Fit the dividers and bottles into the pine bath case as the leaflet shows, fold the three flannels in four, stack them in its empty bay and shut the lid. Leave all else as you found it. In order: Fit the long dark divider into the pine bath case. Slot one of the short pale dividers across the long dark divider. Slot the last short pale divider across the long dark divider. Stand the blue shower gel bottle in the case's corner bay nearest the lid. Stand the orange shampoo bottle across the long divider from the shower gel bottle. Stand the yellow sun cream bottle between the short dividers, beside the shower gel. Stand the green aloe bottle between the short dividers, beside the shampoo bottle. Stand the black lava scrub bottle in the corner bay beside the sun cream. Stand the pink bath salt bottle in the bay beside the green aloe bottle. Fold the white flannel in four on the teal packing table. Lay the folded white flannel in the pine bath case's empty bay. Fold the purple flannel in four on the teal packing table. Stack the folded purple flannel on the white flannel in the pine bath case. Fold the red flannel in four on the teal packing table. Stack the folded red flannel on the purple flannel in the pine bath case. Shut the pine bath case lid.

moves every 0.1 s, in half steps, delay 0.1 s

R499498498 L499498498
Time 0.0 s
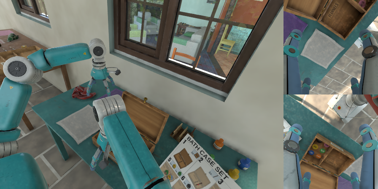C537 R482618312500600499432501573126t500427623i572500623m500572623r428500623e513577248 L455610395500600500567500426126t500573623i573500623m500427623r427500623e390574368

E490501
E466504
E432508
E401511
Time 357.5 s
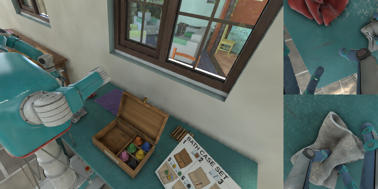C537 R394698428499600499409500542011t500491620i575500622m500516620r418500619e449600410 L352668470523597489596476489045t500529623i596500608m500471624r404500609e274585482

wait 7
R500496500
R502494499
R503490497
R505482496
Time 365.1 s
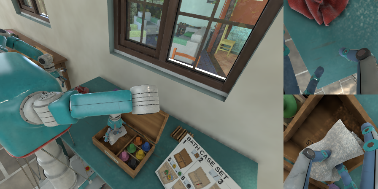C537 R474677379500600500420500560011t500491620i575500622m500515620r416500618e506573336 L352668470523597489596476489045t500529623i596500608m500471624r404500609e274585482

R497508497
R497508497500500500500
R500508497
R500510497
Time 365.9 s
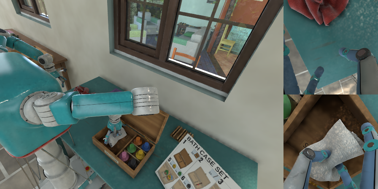C537 R474681378500600500420500559011t500491620i575500622m500515620r416500618e507577338 L352668470523597489596476489045t500529623i596500608m500471624r404500609e274585482

R499508498
R500510500
R500510500
R500508500
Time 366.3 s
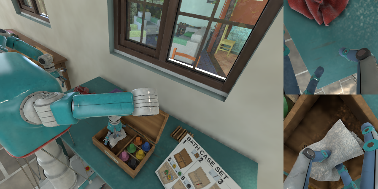C537 R474684378500600500420500560011t500491620i575500622m500515620r416500618e507579339 L352668470523597489596476489045t500529623i596500608m500471624r404500609e274585482

R499508498
R499510498
R499510498
R500508500
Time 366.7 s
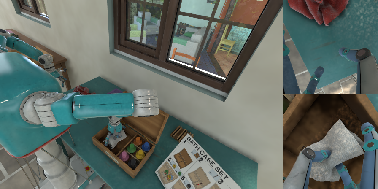C537 R474686378500600500420500559011t500491620i575500622m500515620r416500618e507581340 L352668470523597489596476489045t500529623i596500608m500471624r404500609e274585482

R500508500
R499508498
R499510498
R499510498
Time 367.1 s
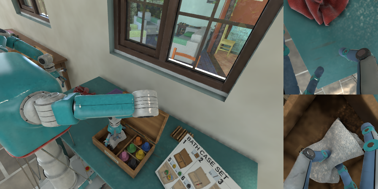C537 R474689378500600500420500559011t500491620i575500622m500515620r416500618e507583341 L352668470523597489596476489045t500529623i596500608m500471624r404500609e274585482

R500510500
R502510499
R500510497
R499508498
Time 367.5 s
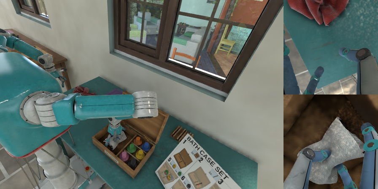C537 R474691378500600500420500559011t500491620i575500622m500515620r416500618e507585342 L352668470523597489596476489045t500529623i596500608m500471624r404500609e274585482

R500510500
R500510500
R500498500
hold
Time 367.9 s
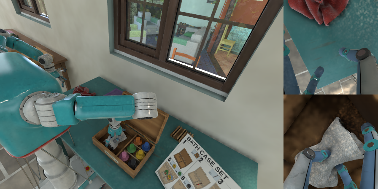C537 R474693378500600500420500559010t500491620i575500622m500515620r416500618e508586342 L352668470523597489596476489045t500529623i596500608m500471624r404500609e274585482

hold
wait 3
Rt500514492m500480489
Rt500489501m500509502
Rt500487502m500511503
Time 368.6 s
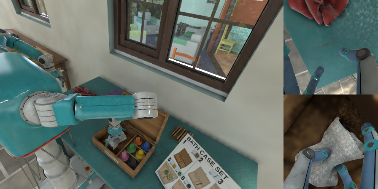C537 R474693378500600500420500559011t500491621i575500622m500515620r416500618e508586342 L352668470523597489596476489045t500529623i596500608m500471624r404500609e274585482

Rt500487502
Rt500484503m500511503
Rt500484502m500511502
Rt500484501m500510501
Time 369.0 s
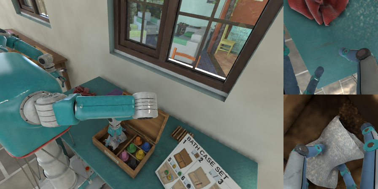C537 R474693378500600500420500560040t500474624i575500622m500526623r416500618e508586342 L352668470523597489596476489045t500529623i596500608m500471624r404500609e274585482

Rt500485500m500510501
Rt500486499m500509500
Rm500509500
R499498498500498500500m500509499
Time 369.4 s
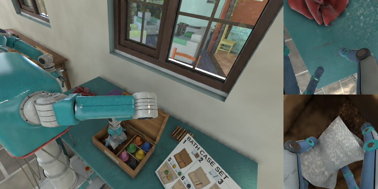C537 R474693378500600500420500560069t500455624i575500622m500537624r416500618e508586342 L352668470523597489596476489045t500529623i596500608m500471624r404500609e274585482

Rm500509499
hold
hold
hold
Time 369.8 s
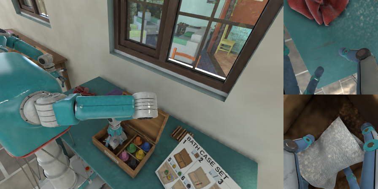C537 R474693378500600500419500559081t500452623i575500622m500546623r416500618e508586342 L352668470523597489596476489045t500529623i596500608m500471624r404500609e274585482

hold
R500492500
R500488500
R499480498
R500470497
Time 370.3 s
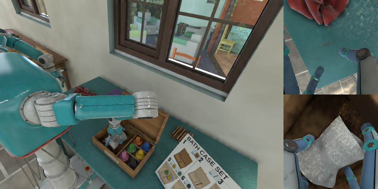C537 R474692378500600500419500559082t500452623i575500622m500547623r416500618e507585342 L352668470523597489596476489045t500529623i596500608m500471624r404500609e274585482

R500458497
R499452498500502500500
R499448498
R500448500
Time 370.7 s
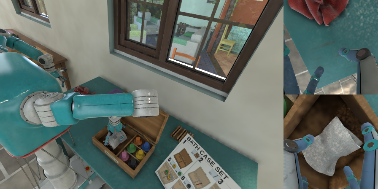C537 R474683378500600500420500560082t500452623i575500622m500547623r416500618e507580338 L352668470523597489596476489045t500529623i596500608m500471624r404500609e274585482

R499456498
R499466498
R500476500
R500484500
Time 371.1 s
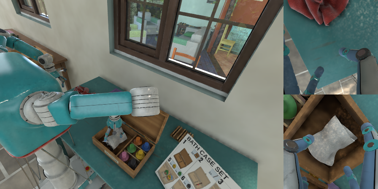C537 R474675378500600500420500560082t500452623i575500622m500547623r416500618e506574334 L352668470523597489596476489045t500529623i596500608m500471624r404500609e274585482

R499492498
hold
hold
E491496
E468484
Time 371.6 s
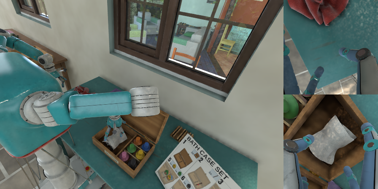C537 R474674378500600500420500560082t500452623i575500622m500547623r416500618e506572333 L352668470523597489596476489045t500529623i596500608m500471624r404500609e274585482

E435468
E404452
E385443
E384442
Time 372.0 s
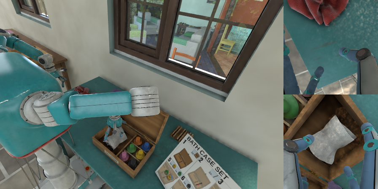C537 R474674378500600500420500560082t500452623i575500622m500547623r416500618e506572333 L352668470523597489596476489045t500529623i596500608m500471624r404500609e274585482

E402451
E435468
hold
hold
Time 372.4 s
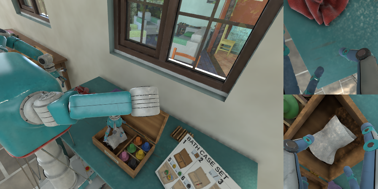C537 R474674378500600500420500560082t500452623i575500622m500547623r416500618e506573333 L352668470523597489596476489045t500529623i596500608m500471624r404500609e274585482

hold
hold
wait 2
Rt500505500i496500501m500496500r495500497
Rt500516501i495500502m500491501r500500499
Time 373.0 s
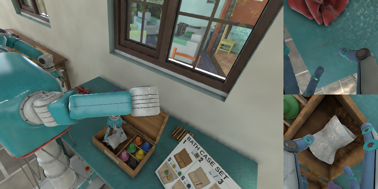C537 R474674378500600500420500560082t500452623i575500622m500547623r416500618e506573333 L352668470523597489596476489045t500529623i596500608m500471624r404500609e274585482

Rt500508504i487500505m500495503r503500502
Rt500507503i486500504m500495502r510500506
Rt500509502m500495502r507500504
Rt500514500i493500501m500494502r506500503
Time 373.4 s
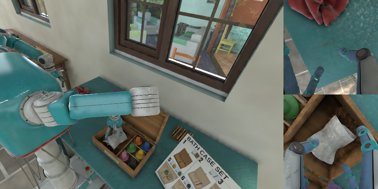C537 R474674378500600500420500560067t500462626i565500626m500542625r419500620e506573333 L352668470523597489596476489045t500529623i596500608m500471624r404500609e274585482

Rt500514499i494500500m500494501
Rt500515498i494500500m500493501r499500500
Rt500515497i494500500m500491500
Rt500512497i494500500m500491500
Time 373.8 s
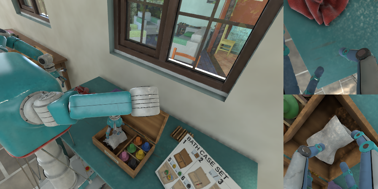C537 R474674378500600500420500560045t500478626i556500627m500535627r427500624e506573333 L352668470523597489596476489045t500529623i596500608m500471624r404500609e274585482

Ri495500500m500491499r501500500
Ri495500499m500491499r503500501
Ri496500499m500491499r505500502
R500500500i496500499m500491499r506500502
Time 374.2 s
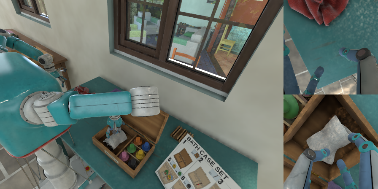C537 R474674378500600500420500560023t500489623i550500626m500526626r426500624e506573333 L352668470523597489596476489045t500529623i596500608m500471624r404500609e274585482

R502502498498500498500i496500499m500491498r506500502
R503508496495500495500i496500499m500490497
R505512495494500491500i496500499r505500501
R507518495492500488500i496500499r504500501
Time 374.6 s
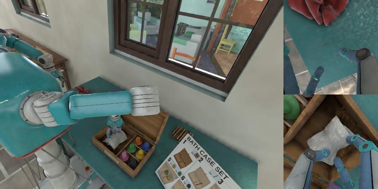C537 R474675378502600499420502560013t500490623i545500625m500515625r432500626e506573335 L352668470523597489596476489045t500529623i596500608m500471624r404500609e274585482

R509524494490500486500i496500498r504500501e500514545
R511528494488500486500r504500501
R511528496490500486500i498500499m500499500
R507530495492500490500r503500500
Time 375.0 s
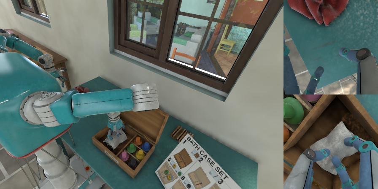C537 R476680376511599492420514559008t500490623i540500623m500511623r437500627e506576343 L352668470523597489596476489045t500529623i596500608m500471624r404500609e274585482

R503532494495500493500r503500500
R501530496r503500500
R500528498r504500500
R500522500r504500500
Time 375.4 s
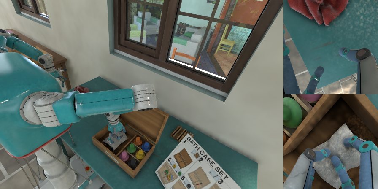C537 R478687376517598488421521558007t500490623i540500623m500510623r441500627e506582349 L352668470523597489596476489045t500529623i596500608m500471624r404500609e274585482

R500518500r504500500
R500512498r504500500
R500506498r504500499
hold
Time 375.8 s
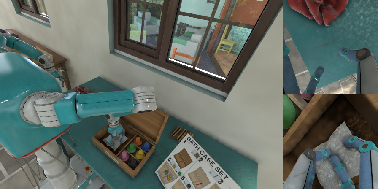C537 R478691376517598488421521558006t500490623i539500623m500509622r445500627e506585350 L352668470523597489596476489045t500529623i596500608m500471624r404500609e274585482

Rr504500499
Rr504500499
Rr505500499
Rr505500499
Rr505500499
Rr505500499
Rr505500499
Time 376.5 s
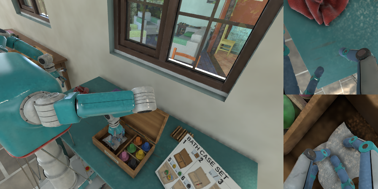C537 R478691376517598488421521558006t500490623i539500623m500508622r455500625e506585350 L352668470523597489596476489045t500529623i596500608m500471624r404500609e274585482

Rr504500499
Rr504500499
hold
Rr502500499
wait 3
R503498496
R505498495
R507498493
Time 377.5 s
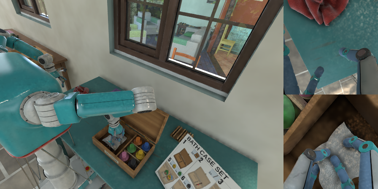C537 R478691375517598488421521558006t500490623i539500623m500508622r460500623e506585350 L352668470523597489596476489045t500529623i596500608m500471624r404500609e274585482

R508500491
R510500492
R509498494
R507498493
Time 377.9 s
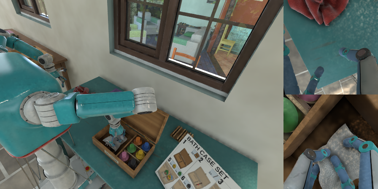C537 R480692374517598488421520558006t500490623i539500623m500509623r460500623e507585348 L352668470523597489596476489045t500529623i596500608m500471624r404500609e274585482

R507498493
R507500493
R507500493
R498498500
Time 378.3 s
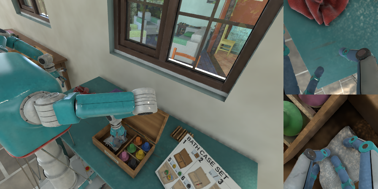C537 R481692373517598488421521558007t500490623i539500623m500510623r460500623e507584346 L352668470523597489596476489045t500529623i596500608m500471624r404500609e274585482

hold
hold
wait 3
R498498500
R496498501e501510496
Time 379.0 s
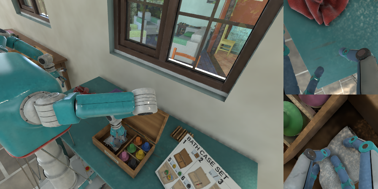C537 R481692373517598488421521558006t500490623i539500623m500509623r460500623e507584346 L352668470523597489596476489045t500529623i596500608m500471624r404500609e274585482

R493498503e501516492
R493498503e501514496
R491498506e499512504
R488498508
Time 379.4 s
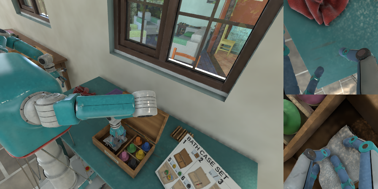C537 R480692374517598488421521558006t500490623i539500623m500509623r460500623e507586345 L352668470523597489596476489045t500529623i596500608m500471624r404500609e274586482

R489494506502500502500
R491488504503500505500
R495484503505500507500
R498482502506500509500
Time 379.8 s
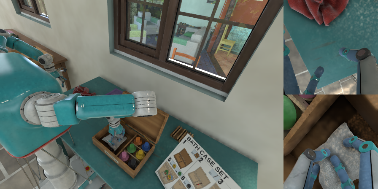C537 R478691375515598489421519558006t500490623i539500623m500509622r460500623e507587345 L352668470523597489596476489045t500529623i596500608m500471624r404500609e274586482

R500480500508500510500
R500480498507500507500
R500484500505500507500
R500488500503500505500
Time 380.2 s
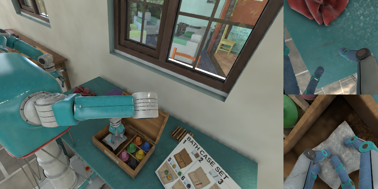C537 R478687376509599494420511559007t500490623i539500623m500510623r460500623e507583340 L352668470523597489596476489045t500529623i596500608m500471624r404500609e274586482

R500490500504500503500
R498492498502500502500
hold
hold
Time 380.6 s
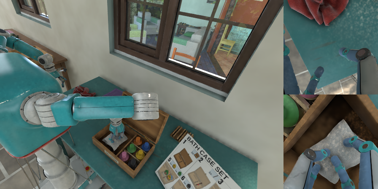C537 R478685376506600496420507559007t500490623i539500623m500510623r460500623e507582337 L352668470523597489596476489045t500529623i596500608m500471624r404500609e274586482

hold
Rt500493498i513500500m500504500r487500500
Rt500492498
Rt500491499i512500500m500503500r487500500
Rt500487501i508500500r492500500
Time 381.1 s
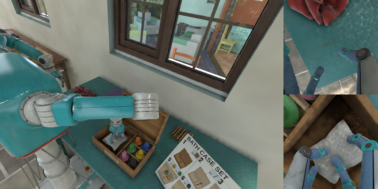C537 R478685376506600496420507559016t500484621i549500623m500512623r451500623e507582337 L352668470523597489596476489045t500529623i596500608m500471624r404500609e274586482

Rt500485502i505500501r494500500
Rt500484502i505500501r495500500
Rt500484501i504500501r495500500
Ri505500500
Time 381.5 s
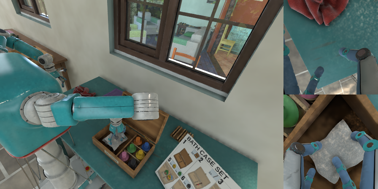C537 R478685376506600496420507559033t500467623i556500624m500513623r443500623e507582337 L352668470523597489596476489045t500529623i596500608m500471624r404500609e274586482

Rt500494500i505500500r496500500
Ri505500500r496500500
Ri505500500
Ri504500500r497500500
Ri504500500r497500500
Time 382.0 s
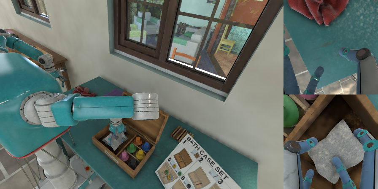C537 R478685376506600496420507559041t500459623i564500624m500513623r438500624e507582337 L352668470523597489596476489045t500529623i596500608m500471624r404500609e274586482

R500502500i504500499r497500500
R500504498502500500500i505500499r497500500
R498510498502500502500i505500499r497500500
R499516496502500502500r497500500
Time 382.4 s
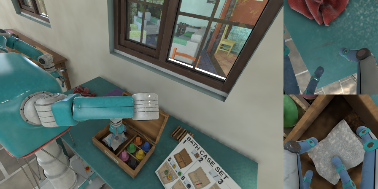C537 R478686376505600496420506559041t500459623i568500624m500513623r434500623e507582337 L352668470523597489596476489045t500529623i596500608m500471624r404500609e274586482

R499518496502500502500i504500499r497500500
R499516496504500503500i504500499r496500500
R499512496r496500499
R500508498r496500499
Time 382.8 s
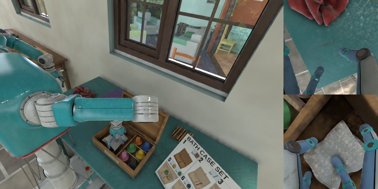C537 R477690375503600498420504559041t500459623i573500622m500513623r430500623e508585337 L352668470523597489596476489045t500529623i596500608m500471624r404500609e274586482

Rr495500499
Rr496500499
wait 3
R500500498
hold
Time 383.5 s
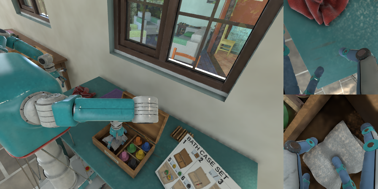C537 R477691375503600498420504559041t500459623i575500622m500513623r425500622e508586337 L352668470523597489596476489045t500529623i596500608m500471624r404500609e274586482

R498502498
hold
hold
R500500500
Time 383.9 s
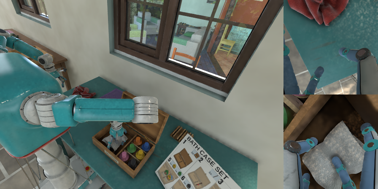C537 R477692375503600498420504559041t500459623i575500622m500512623r425500622e508586337 L352668470523597489596476489045t500529623i596500608m500471624r404500609e274586482

hold
hold
R500500500
R500502500
hold
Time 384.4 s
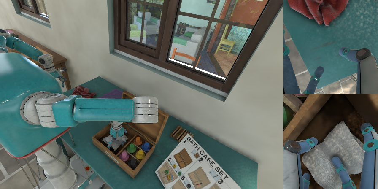C537 R477692375503600498420504559040t500459623i575500622m500512623r425500622e508586337 L352668470523597489596476489045t500529623i596500608m500471624r404500609e274586482

hold
hold
R500500498
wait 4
R500500500
R500500500500500502500
R498502500
R500504500
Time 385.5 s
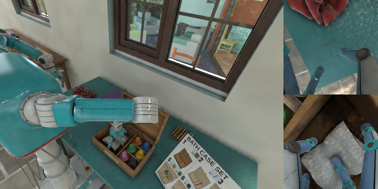C537 R477693375503600498420503559040t500459623i575500622m500512622r425500622e508587337 L352668470523597489596476489045t500529623i596500608m500471624r404500609e274586482

R500506500502500500500
R500506498
R500506498
R500506498
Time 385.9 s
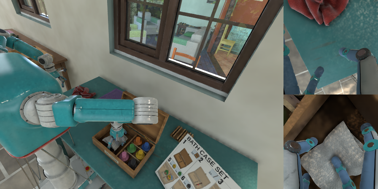C537 R477694375502600499420502559039t500459623i575500622m500511622r425500622e508587337 L352668470523597489596476489045t500529623i596500608m500471624r404500609e274586482

R500508498500500502500
R500508498
R500508498
R500498498500500500500
